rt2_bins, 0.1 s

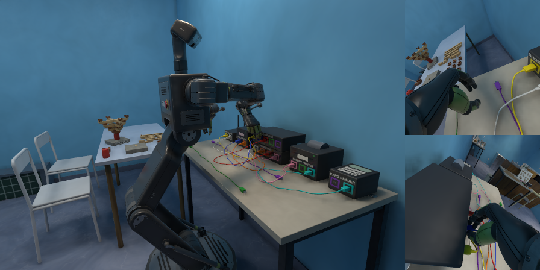R 456 24 121, 14 -10 -99, -22 -97 7, 9, tips 14 37 123, 25 62 127, 5 60 126, -10 43 56, -22 42 50. L 297 391 96, 9 10 -99, 21 -97 -8, 27, tips 15 -26 124, 24 -68 125, 6 -68 125, -10 -40 66, -21 -39 60. Base. Camera -275 -993 444, 35 91 -24, 93 -37 -5

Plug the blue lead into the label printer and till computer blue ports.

0 124 128 127 127 130 128 255 127 122 131 129 132 129 129 132 129 128 127 130 128 127 129 129 128 127 128 128 134 194 128 125 128 128 130 128 128 130 128 128 128 128 128 128 128 128 128 128
